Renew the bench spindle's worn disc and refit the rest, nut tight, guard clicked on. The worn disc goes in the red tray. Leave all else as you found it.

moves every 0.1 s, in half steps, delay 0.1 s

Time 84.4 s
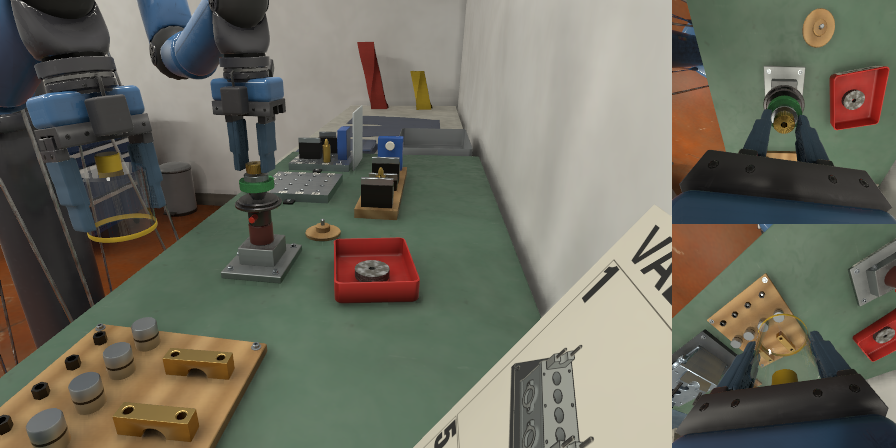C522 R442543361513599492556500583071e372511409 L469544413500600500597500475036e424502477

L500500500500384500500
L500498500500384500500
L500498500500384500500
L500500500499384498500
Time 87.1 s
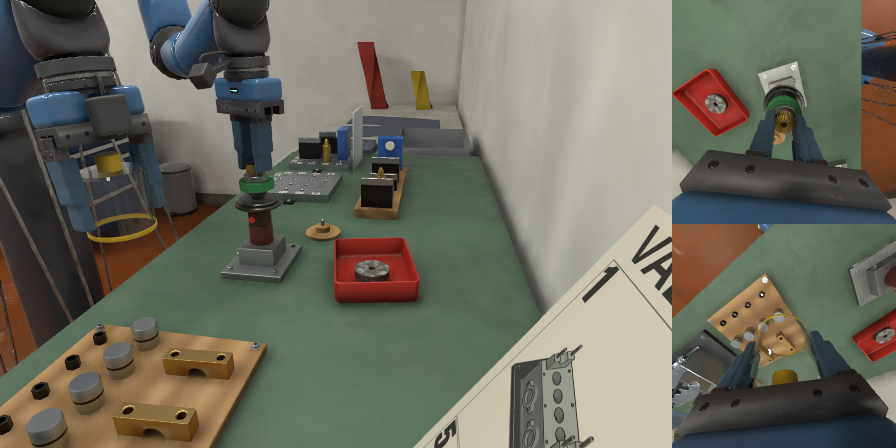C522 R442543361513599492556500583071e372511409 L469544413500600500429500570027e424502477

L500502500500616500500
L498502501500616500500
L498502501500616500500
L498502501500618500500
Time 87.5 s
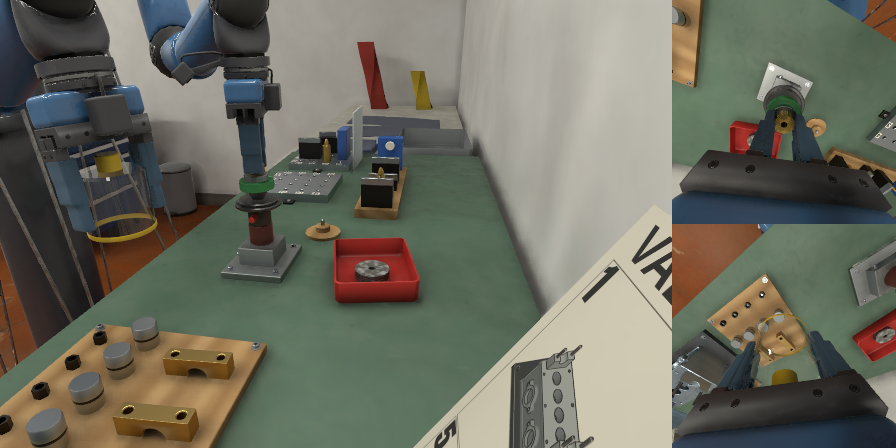C522 R442543361513599492556500583071e372511409 L469544413500600500509500600027e424502477

L498502501500618500500
L498502501500616500500
L498502501500616500500
L498502501500616500500
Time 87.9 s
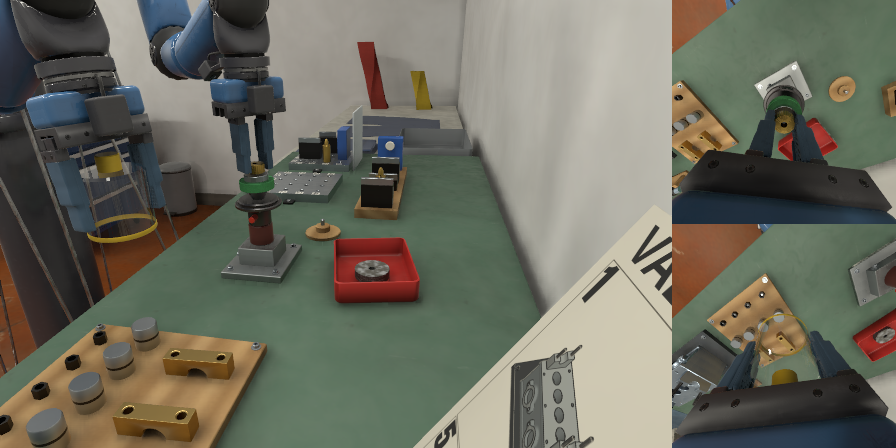C522 R442543361513599492556500583071e372511409 L469544413500600500584500555027e424502477

L498502501500616500500
L498502501500616500500
L498502501502618499500
L500502500502618499500
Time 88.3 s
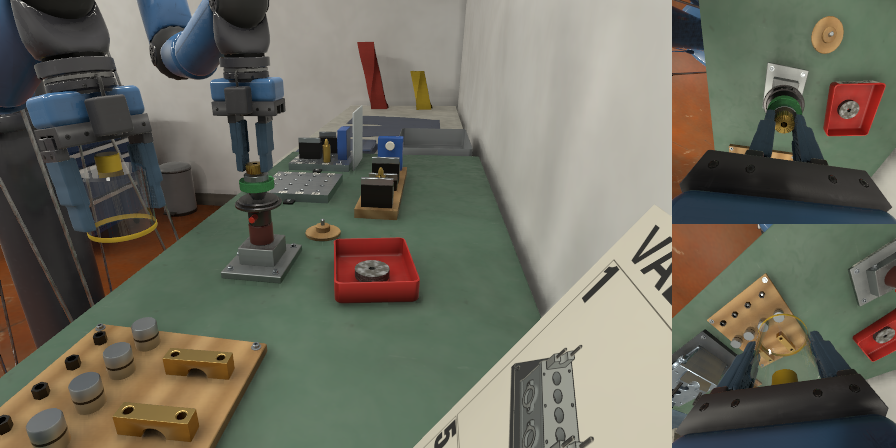C522 R442543361513599492556500583071e372511409 L469544413500600500595500469027e424502477

L500502500500616500500
L500502500500616500500
L500502500500616500500
L500502500500616500500
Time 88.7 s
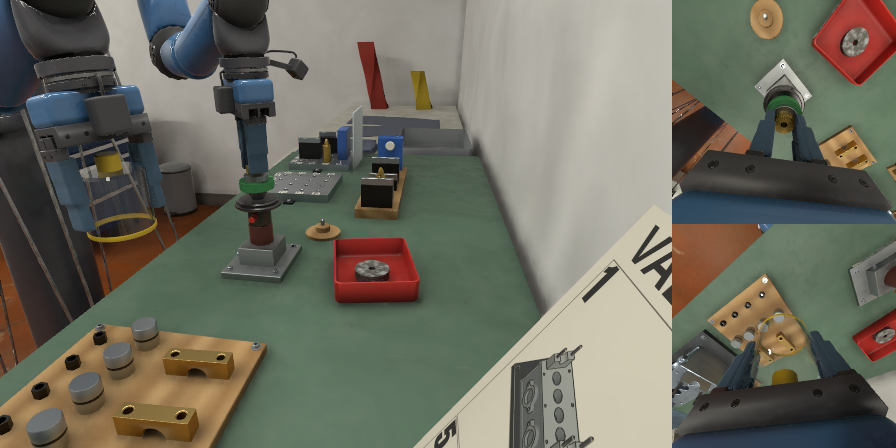C522 R442543361513599492556500583071e372511409 L469544413500600500535500406027e424502477

L500502500500616500500
L500502500500616500500
L500502500500590500500
L500500500500542500500
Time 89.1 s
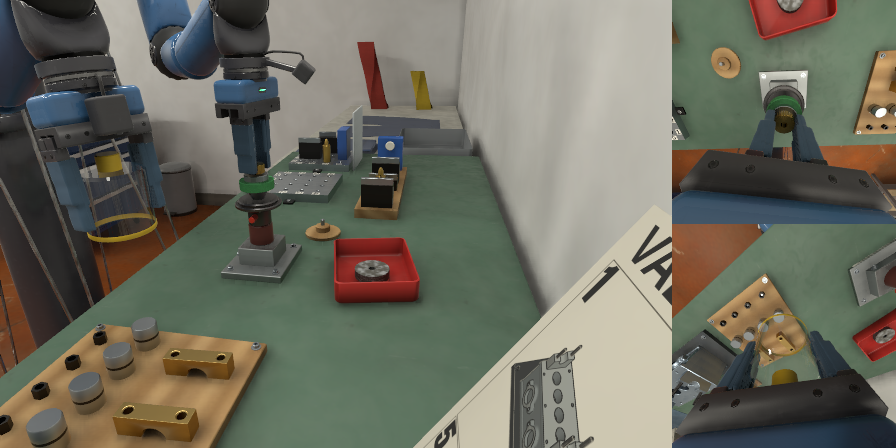C522 R442543361513599492556500583071e372511409 L469544413500600500449500414027e424502477

hold
L500500500500502500500
hold
hold
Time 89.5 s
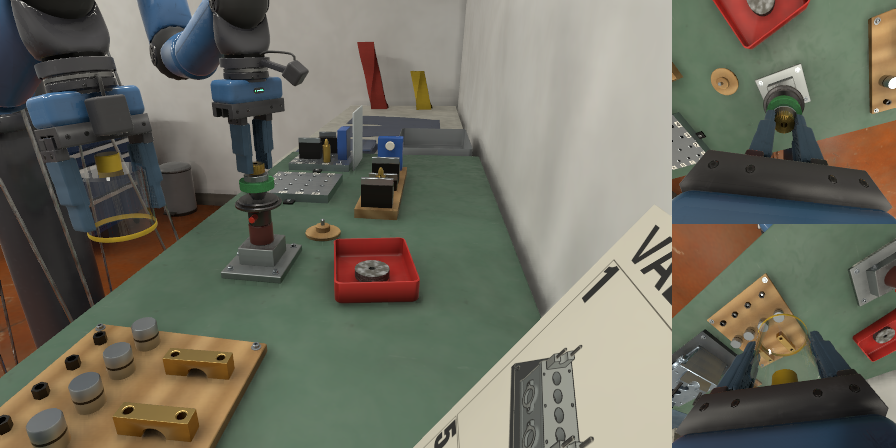C522 R442543361513599492556500583071e372511409 L469544413500600500434500425027e424502477

L500500500500500500515
L500500500500500500508
hold
hold
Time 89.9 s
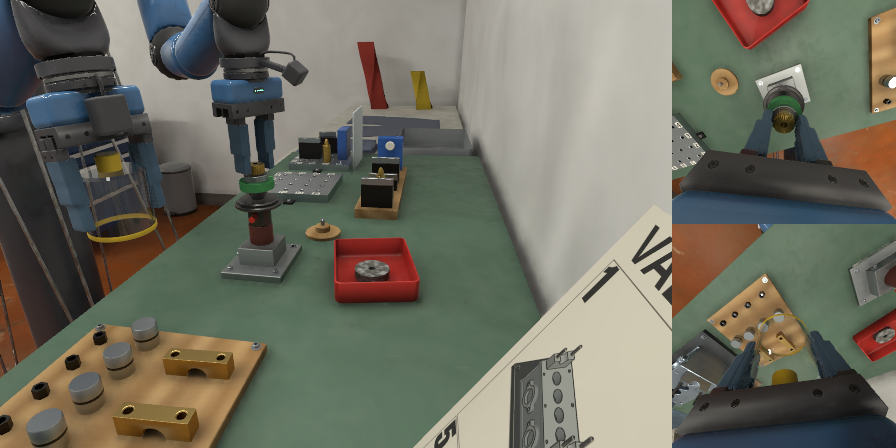C522 R442543361513599492556500583071e372511409 L469544413500600500434500425041e424502477

L500500500500474500500
L500500500500426500500
L500500500500396500500
L500500500500386500500
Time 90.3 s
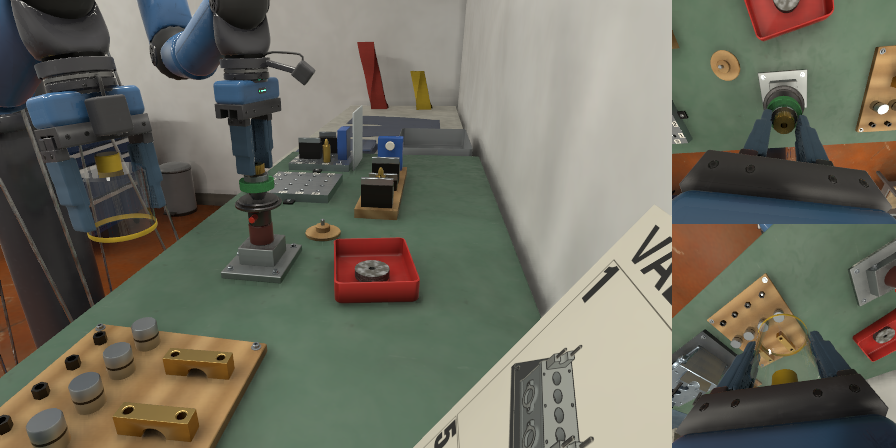C522 R442543361513599492556500583071e372511409 L469544413500600500465500406035e424502477

L500500500500384500500
L500498500500384500500
L498498501500384500500
L498500501500382500500
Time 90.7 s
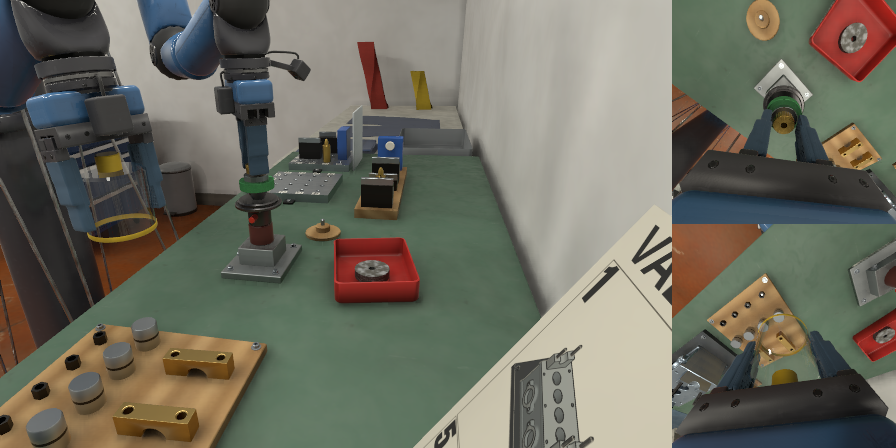C522 R442543361513599492556500583071e372511409 L469544413500600500551500414035e424502477

L500500500500382500500
L500500500500384500500
L500500500500384500500
L500500500500384500500
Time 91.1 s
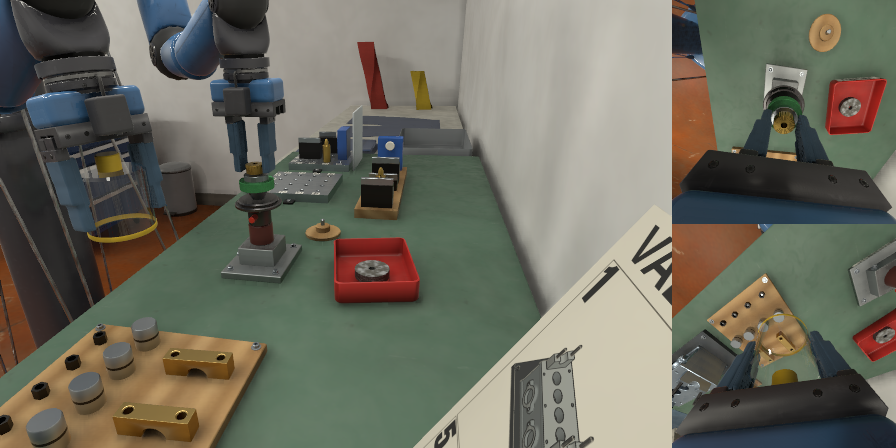C522 R442543361513599492556500583071e372511409 L469544413500600500599500486035e424502477

L500498500500384500500
L500498500500384500500
L500500500500382500500
L498500501498382501500
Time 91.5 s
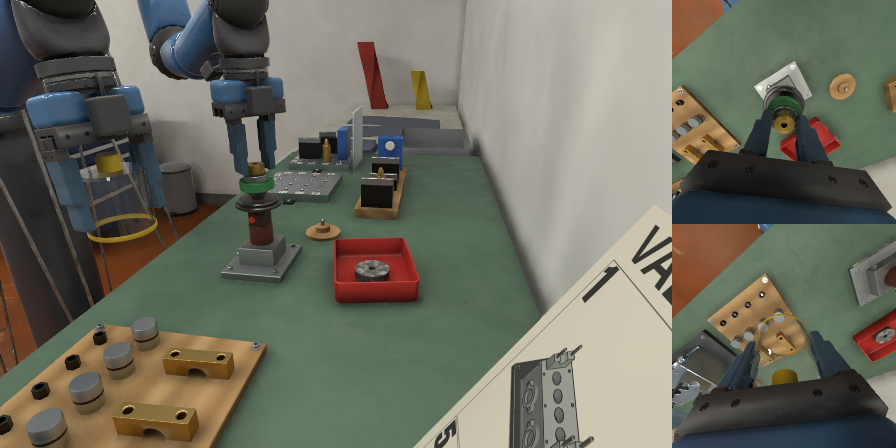C522 R442543361513599492556500583071e372511409 L469544413500600500572500569035e424502477

L498500501498384501500
L500500500500384500500
L500500500500384500500
L500498500500384500500
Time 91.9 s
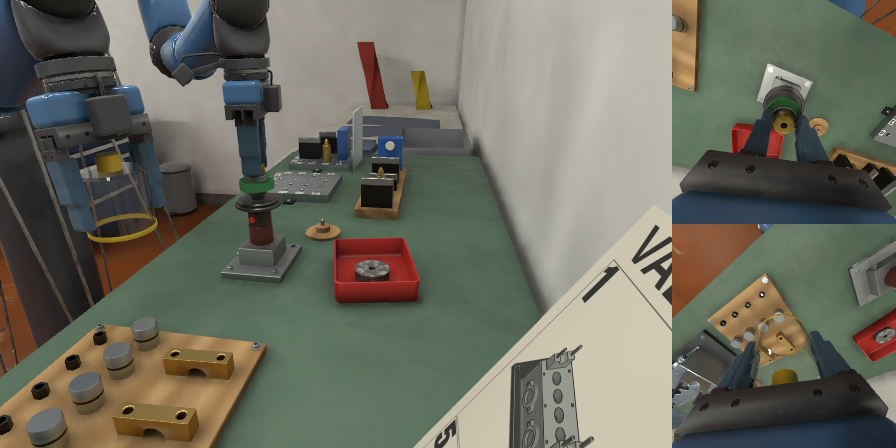C522 R442543361513599492556500583071e372511409 L469544413500600500491500600035e424502477

L500498500500384500500
L500500500500382500500
L498500501500410500500
L498500501500458500500
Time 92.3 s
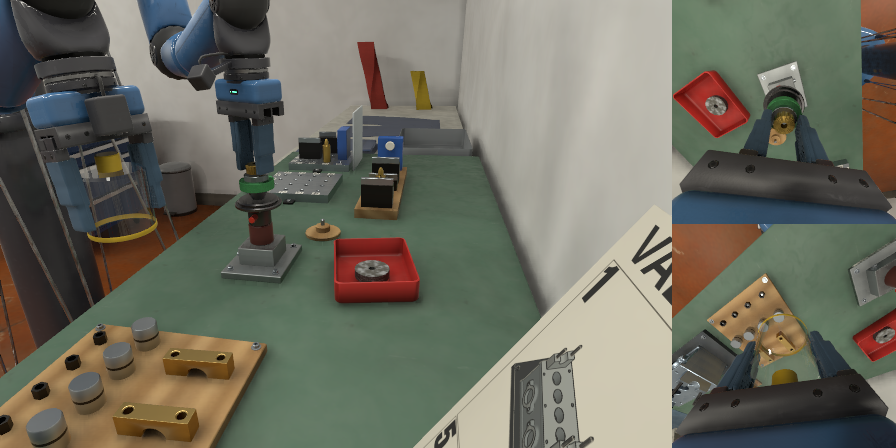C522 R442543361513599492556500583071e372511409 L469544413500600500418500557035e424502477

L500500500
hold
hold
L500498500499500498481
hold
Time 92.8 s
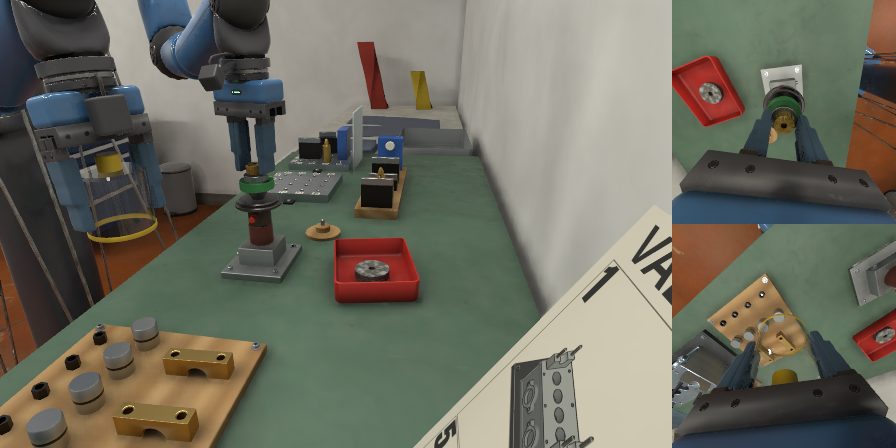C522 R442543361513599492556500583071e372511409 L469544413500600500413500549035e424502477

L498500501500500500500
hold
hold
hold
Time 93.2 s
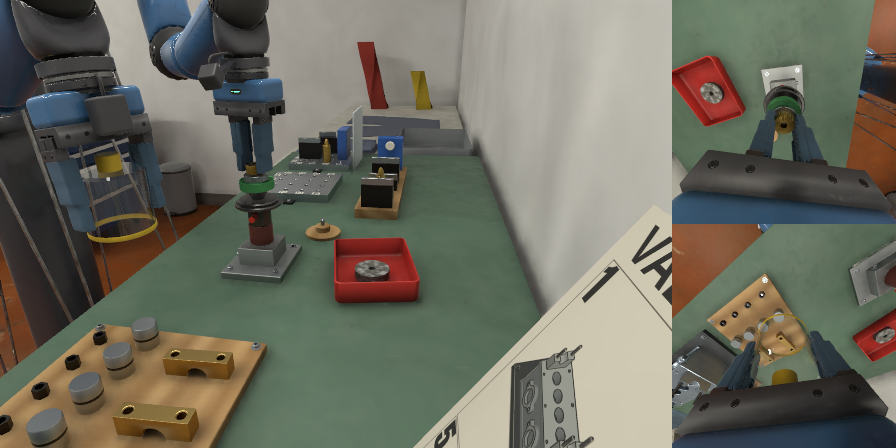C522 R442543361513599492556500583071e372511409 L469544413500600500413500548027e424502477

L500500500500528500500
L500500500500574500500
L500500500500606500500
L500500500502616499500
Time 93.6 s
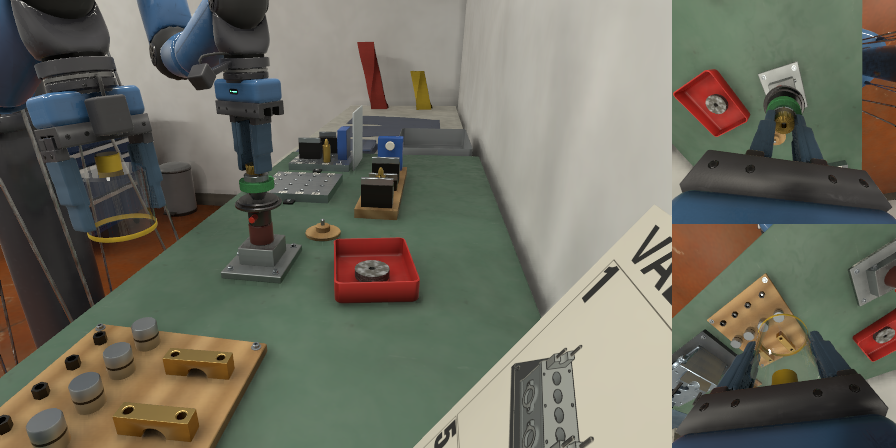C522 R442543361513599492556500583071e372511409 L469544413500600500429500570026e424502477

L500500500502616499500
L500500500500616500500
L500500500500618500500
L500500500502616499500
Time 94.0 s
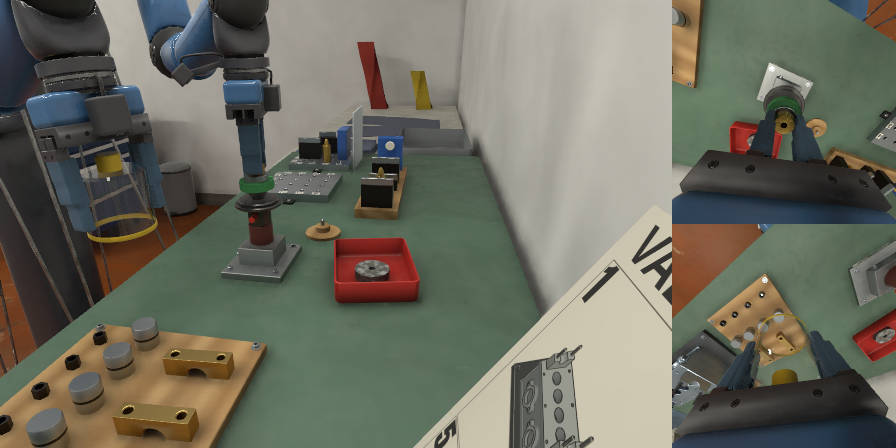C522 R442543361513599492556500583071e372511409 L469544413500600500510500600026e423502477

L500500500502616499500
L500500500502618499500
L500500500502618499500
L500500500502616499500
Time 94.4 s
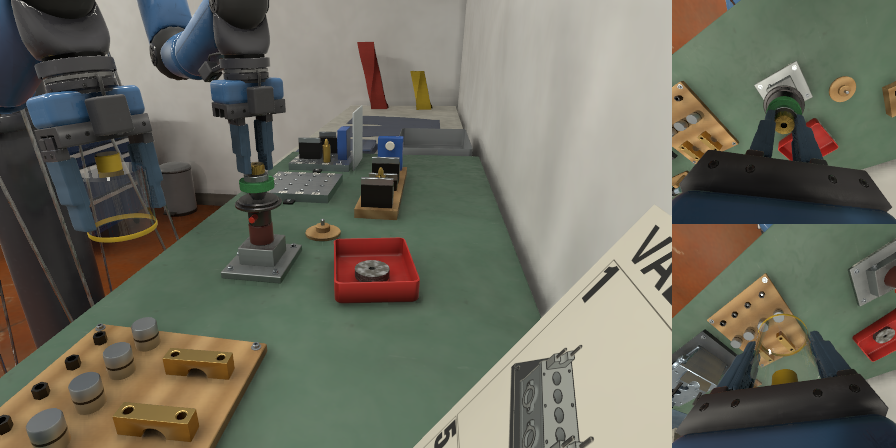C522 R442543361513599492556500583071e372511409 L469544413500600499584500554026e424502477

L500500500502616499500
L500500500502616499500
L500500500502616499500
L500500500500618500500
